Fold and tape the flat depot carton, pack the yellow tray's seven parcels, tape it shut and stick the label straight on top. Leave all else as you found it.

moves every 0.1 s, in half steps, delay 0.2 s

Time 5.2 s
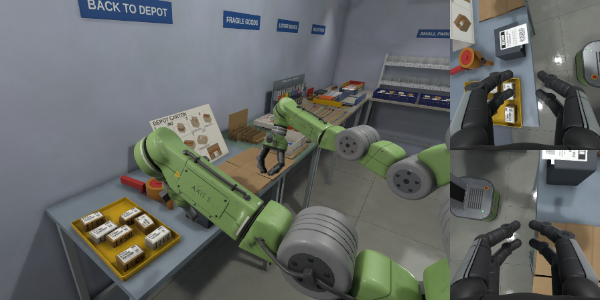C524 R547621468479592466415500552013t518485646i518514647m482514647r482486646e602570424 L478604388512586550569529433040t518528647i518472646m482472646r482528646e535568317

Le479556512
hold
hold
hold
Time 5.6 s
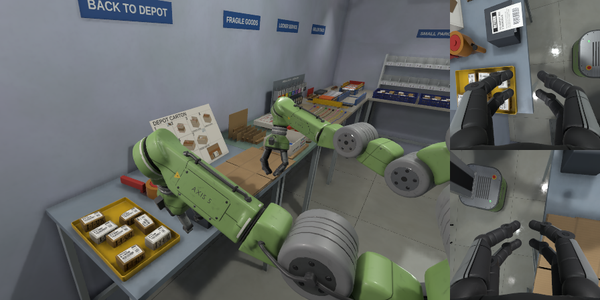C524 R551622469489594467412506547013t518485646i518514647m482514647r482486646e600568425 L476606382508590543570526433040t518528647i518472646m482472646r482528646e535569317

hold
R502496496
L502498496
R502498496
hold
L502498499
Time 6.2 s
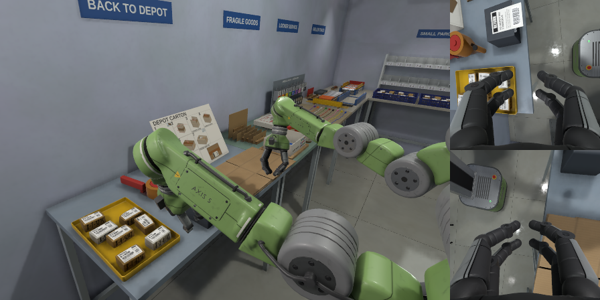C524 R551621469488594468412506547013t518485646i518514647m482514647r482486646e600568425 L476606382508590543570526433040t518528647i518472646m482472646r482528646e535569317

hold
B502496501
B506490502
B512482503
B517475504
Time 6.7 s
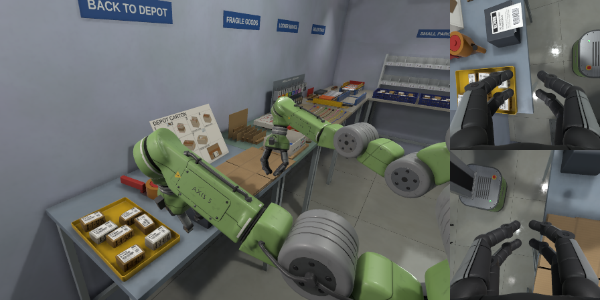C524 R551621469489594468412506547013t518485646i518514647m482514647r482486646e601568425 L476606382508590543570526433040t518528647i518472646m482472646r482528646e536569317

B521469506
B524463508
B528457509
B531452509
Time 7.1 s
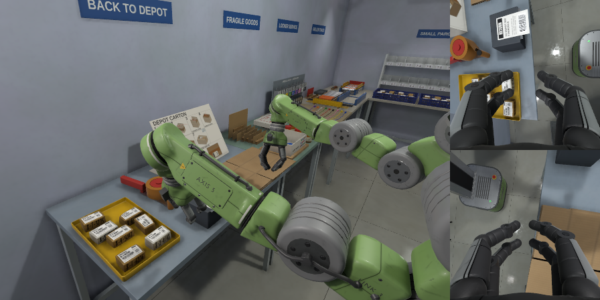C524 R550621480489594468412506546013t518485646i518514647m482514647r482486646e601568437 L477606392508590543571526434040t518528647i518472646m482472646r482528646e537569328

B534449510
B536445510
B538442511
B539441511
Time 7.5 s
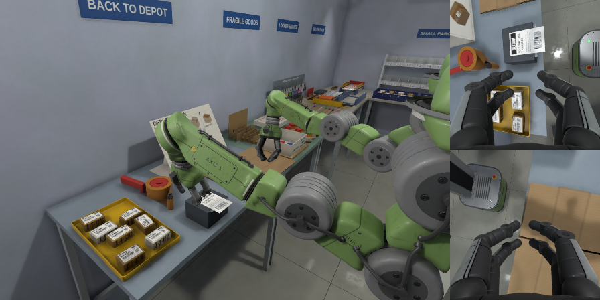C524 R549621502490594467410506544013t518485646i518514647m482514647r482486646e601568460 L478606412506590544572526436040t518528647i518472646m482472646r482528646e540569349

B540440512
B540440512
B538442511
B537444511
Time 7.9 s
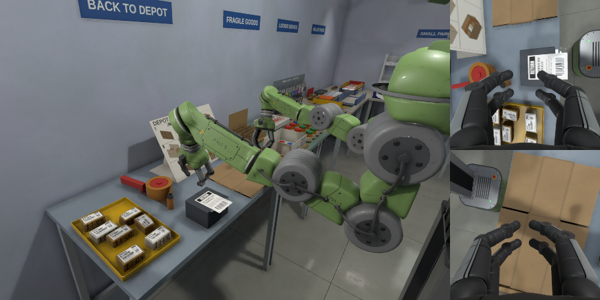C524 R547621530491594467409506541013t518485646i518514647m482514647r482486646e600568489 L479606437505590544574526438040t518528647i518472646m482472646r482528646e543569376

B535446510
B533450510
B530455509
B526460508
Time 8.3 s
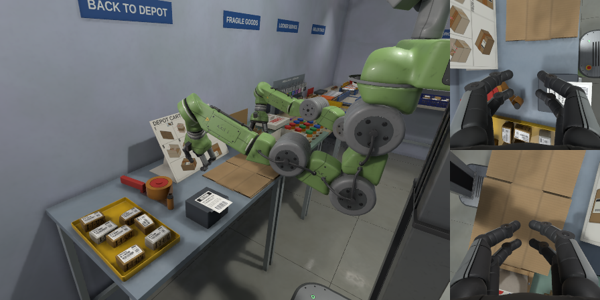C524 R544622556492594466408506538013t518485646i518514647m482514647r482486646e599568517 L479606462503590544576526441040t518528647i518472646m482472646r482528646e545569402

B522465506
B518472505
L501498495500500500500 B514479504
B509486503
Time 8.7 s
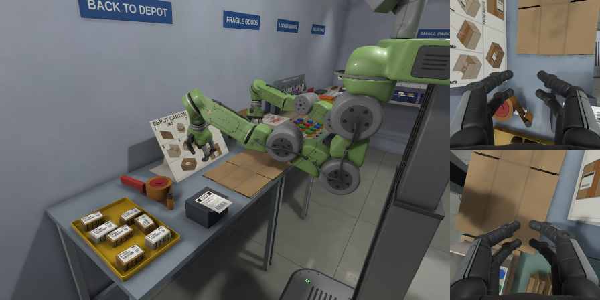C524 R542622576493594466407506536013t518485646i518514647m482514647r482486646e597568537 L479606480502590544578526443040t518528647i518472646m482472646r482528646e547569422

B505493502
hold
hold
hold
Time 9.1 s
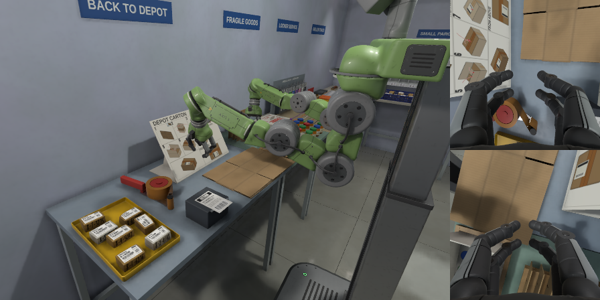C524 R541622583493594466406506535013t518485646i518514647m482514647r482486646e596568545 L479606486502590543578525443040t518528647i518472646m482472646r482528646e547569429

hold
hold
hold
hold
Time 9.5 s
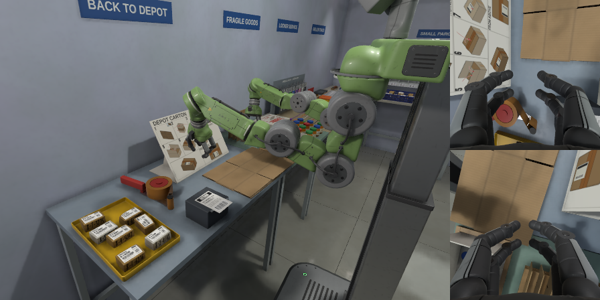C524 R540621582493594466406506535013t518485646i518514647m482514647r482486646e596568545 L479606485502590544578526443040t518528647i518472646m482472646r482528646e546569429

hold
hold
R512514509500502500500i500499500m500499500r500501500e497498502 L508524516497502495500e486516516
R522530521500506500500t500504500i500495500m500495500r500505500 L512554539493504488500
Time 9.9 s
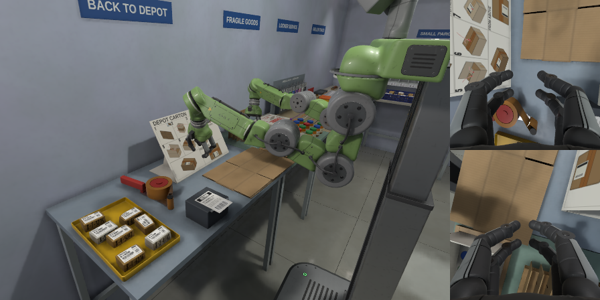C524 R540621582493594466406506535013t518485646i518514647m482514647r482486646e596568545 L479606486502590543578526443040t518528647i518472646m482472646r482528646e546569429

R528544530500508500500 L515580559487506482500
R529550532501506502500t500504500i500495500m500495500r500505500 L517590567486506481500
R527554528501506502500t500504500i500495500m500495500r500505500 L519596566487506482500
R525554522501506502500t500504500i500495500m500495500r500505500 L519596559488506484500
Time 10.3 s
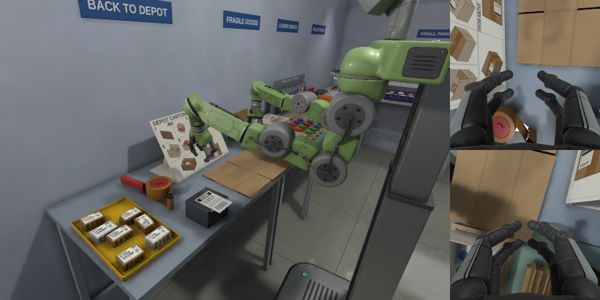C524 R544627586492594466408506538007t518488646i518511647m482511647r482489647e598570547 L481617493511592538578516440040t518528647i518472646m482472646r482528646e542572434

R517552513t500504500i500495500m500495500r500505500 L514588538493504488500
R510552505502502499500t500501500i500499499m500498499r500501499 L508580516
R504546500t500508497i500487494m500486494r500513494 L504566502500500500500
R502538496t500519489i500472483m500472483r500528483 L502546499
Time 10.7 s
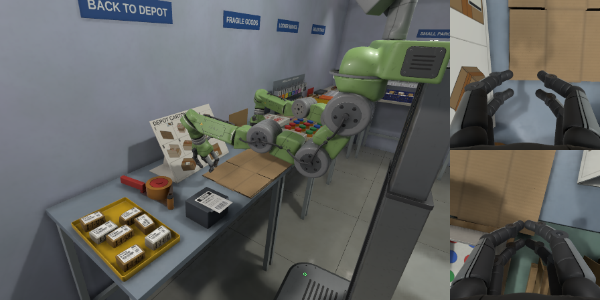C524 R548639592490594467409505541000t518492647i518507647m482507647r482493647e600577549 L484637505524593529577500436040t518528647i518472646m482472646r482528646e535574445

R498524492t500522487i500468480m500468479r500532480 L504524502
R495510489t500514492i500479488m500478487r500522487 L508510505
R492500486t500507497i500489495m500488494r500512494 L501502497
R487498482t500501499i500498499m500497498r500503498 L492500486
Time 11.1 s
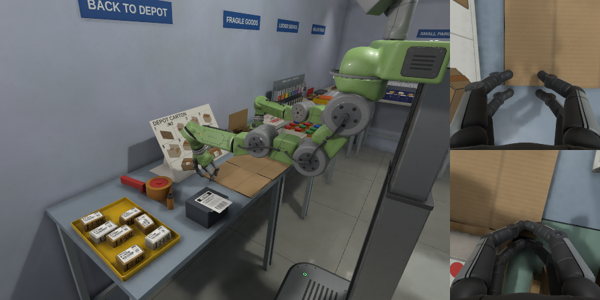C524 R549648592491594467409505541000t518494646i518504646m482505646r482495646e600581550 L485648506524593529577500436040t518528647i518472646m482472646r482528646e534579446

R480498475t500501499 L481500476
R473500467t500501499m500497498 L474500469
R468500463r500504498 L469500465r500501501
R471498464r500504498 L470500467
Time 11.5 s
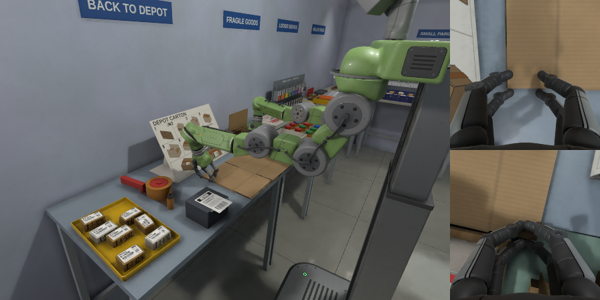C524 R546648589490594467409505542000t518492646i518505646m482506646r482493646e599582548 L483648504524593529577500436040t518528647i518472646m482472646r482527646e533579445

R478498471 L477500474m500499501
R486498481 L486500481
R497496495 L492498486
R507490503 L495492489
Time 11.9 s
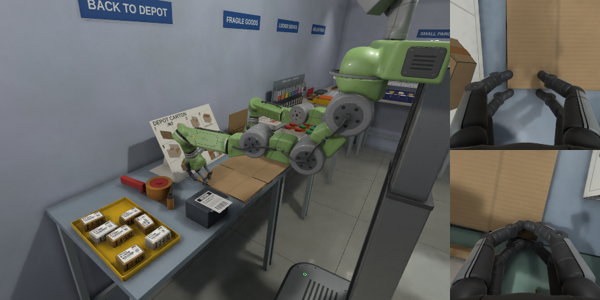C524 R540648582491594468409505542000t518492646i518505646m482506646r482493646e597582544 L477648498524593529577500436040t518528647i518472646m482472646r482528647e529578443

R509474506 L497476490
R508464505r500503499 L499464494
R505472501m500497499 L501472497m500501500
hold
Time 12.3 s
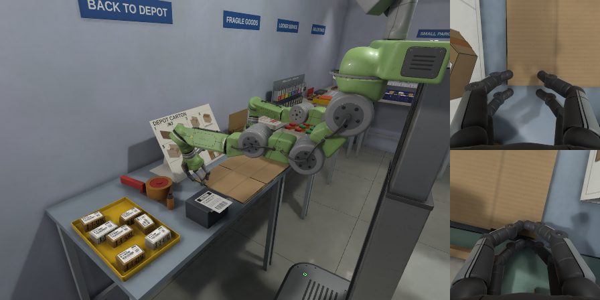C524 R539646582490594467409505542000t518492646i518505646m482506646r482493646e597581544 L475646496524593529577500436040t518528647i518472646m482471647r482528647e528577442

hold
Rm500497498
R503498498500502500500i500498499 L504498495t500502500i500498501m500498500r500502500
R518498487501506502500t500495500i500506500m500505500r500495500 L518498484t500505500i500495501m500495500r500505500e515518491
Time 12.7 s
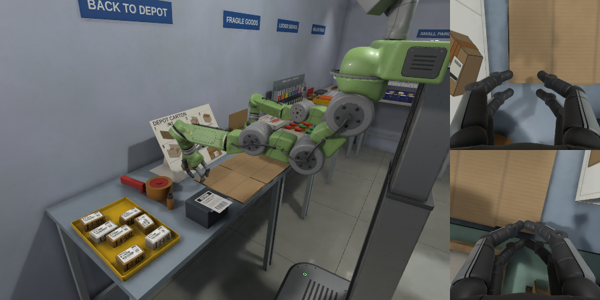C524 R540643583490594467409505542000t518492646i518505646m482506646r482493646e597579544 L475643496524593529577500436040t518528647i518472646m482472647r482529647e528575442

R536498471499510503500t500482500i500520501m500519501r500481501 L533498470i500495500
R555500455499514505500t500474500i500528501m500528501r500472501 L546500460500498500500e543544471
R566500446499518505500 L555500455
R571500443499520505500 L557500451
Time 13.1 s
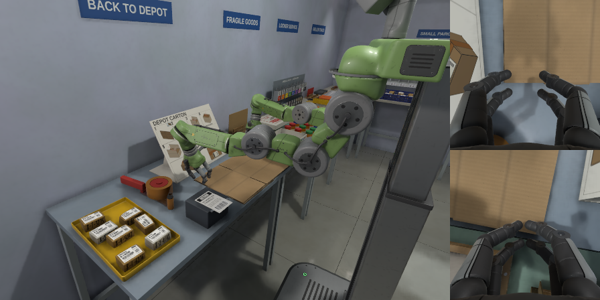C524 R543643580488594468411504545010t518486646i518511646m482512646r482488646e601582541 L478643493524593529577500436047t518532647i518468647m482469647r482532647e532578439

R570500446498520504500t500497500r500495499 L554500453
R561500451498516504500m500501500r500499500 L550502458499498498500
R549504461499512503500t500501501 L544504464
R528520476498508501500t500501500m500499500r500501500e524520474 L527518479
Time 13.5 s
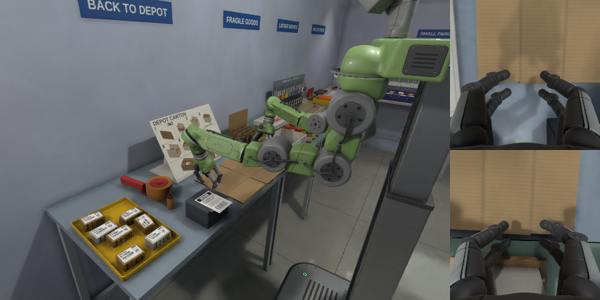C524 R557643569479593470418500558052t518465646i518533647m482534647r482465647e616588526 L489643483523593529578501437050t518533647i518467647m482467647r482533647e545585432

R507532489t500501500e505524492 L513532494e503512498
R496526493i500499500 L506528506
R493510492m500499500r500501500 L506510510
R498496492 L508502505
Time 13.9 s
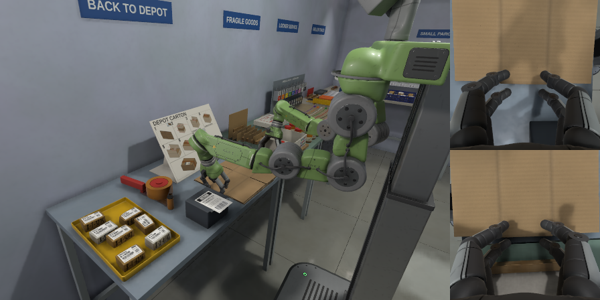C524 R564646563476593471422500563052t518466647i518534647m482534647r482466647e623592518 L496647478523593529578500438050t518533647i518467647m482467647r482533647e551588428

R499484494r500501500
R500474496r500501500 L505500501r500500499
R498466497m500499500 L506502506502500499500
R498462497498500501500e496488505 L508500509509500495500m500500499
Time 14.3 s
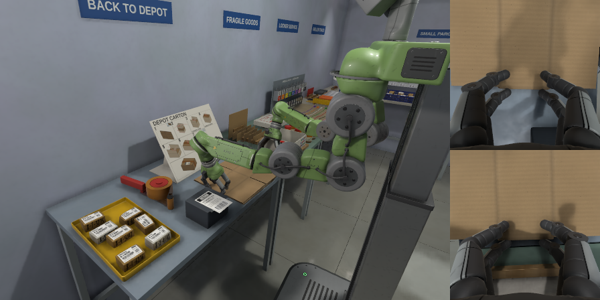C524 R562646562476593471422500563051t518466646i518533647m482534647r482466647e623592518 L496648480523593529578500438050t518533647i518467647m482467647r482533647e551588429

R501458497497500502500e497492507 L511500510514500489500
R501452497493500504500r500502500e497490511 L513498513522502482500e484510496
R500448500492500507500e497482514 L514498515529500478500
R498446497491500508500e497478514 L517498520532500476500m500500501r500500501
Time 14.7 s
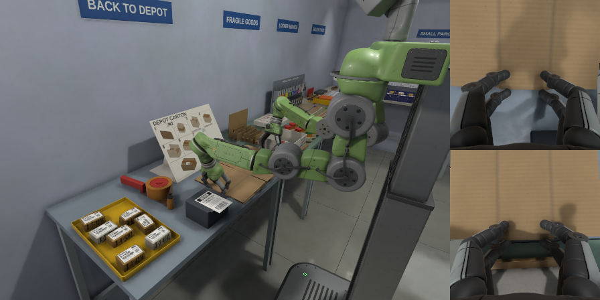C524 R563639563476593471422500562051t518466646i518533647m482533647r482467646e622590519 L497648480526591533578500438050t518533647i518467647m482467646r482533646e551588428

R497444495489500509500e497480514 L519498524530500477500
R498446492488500507500m500499500e497478514 L521498523518500484500e488502500
R496444493488500507500e496486509 L521500523r500500501e502510503
R494446490487500510500 L522500524503500498500
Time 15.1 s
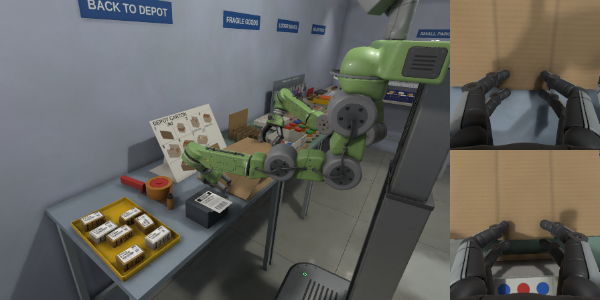C524 R563627563472590466422499562051t518466646i518533647m482533647r482467646e622586521 L499647484539577550578500438050t518533647i518467647m482466646r482533646e547589427

R491454489486500511500 L523500526m500501501
R491470489489500509500 L524502528m500501500
L525506529i500500501
R495502491m500498500 L522508524t500501500
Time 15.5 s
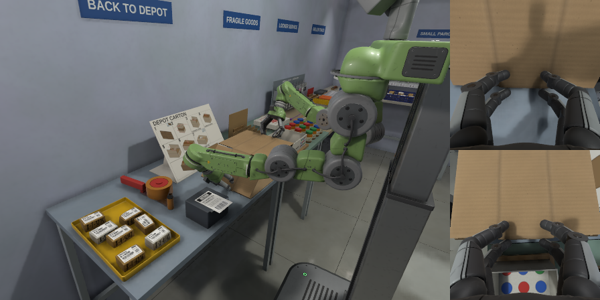C524 R562616562467585459422500563051t518466646i518533647m482533646r482467646e622580524 L503646488541574552578500438050t518533647i518467646m482467647r482533647e548590427

Lt501501500
Rr500500502 Li500500502m500499500
hold
Rm500497501r500500502 L513510511
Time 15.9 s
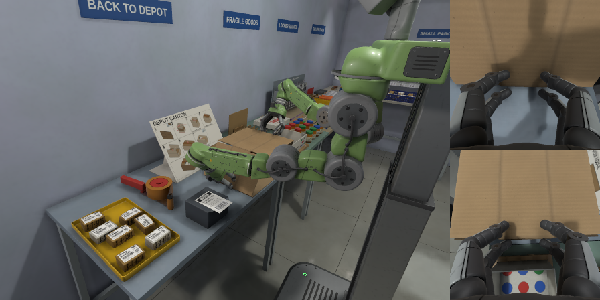C524 R562613562466584458422499562051t518466646i518533647m482534646r482467645e622579524 L504646490541574553578501438050t518533646i518467645m482468647r482533647e549590428

L507510503t502500501
L499510494i500499502
Rr500499502 L498510492i500498502
Lt500500501
Li500497502
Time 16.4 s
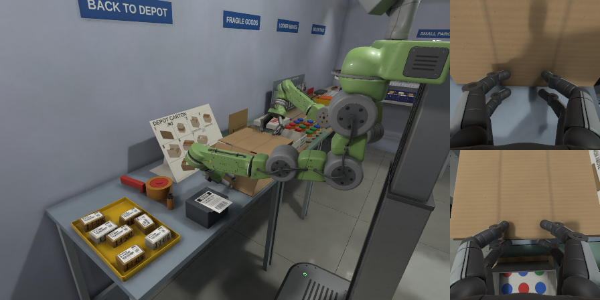C524 R562614562466584457422500562051t518466646i518533647m482532647r482468647e622579524 L504646490542574553578501438050t519534646i518468646m482467647r482533647e548590428

Ri500501500m500501501 Lt499500500
R497502495
R492502495m500501500r500500499 L499504498 B498499499
R483502492t500501500m500502500 L490504495i500497500 B496496498
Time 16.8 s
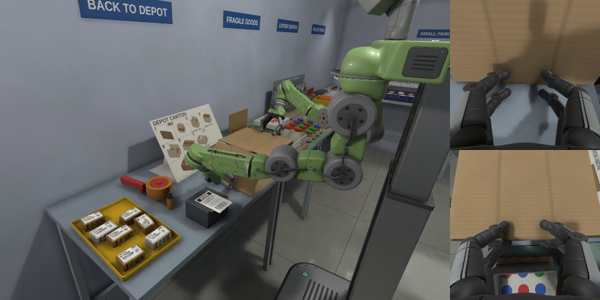C524 R562614561465583457422499563050t518467646i518533647m482531647r482467648e622580524 L503646489541574553578501438050t519533647i518468647m482467647r482533647e548590427

R475502489e485514507 L483504492e488496503 B493494497
R471502492500498500500r500500499 L480502491 B492493496
R471502492 L480502491497498499500 B491493496
R475502489i500501501m500503500 L483502492 B493493496
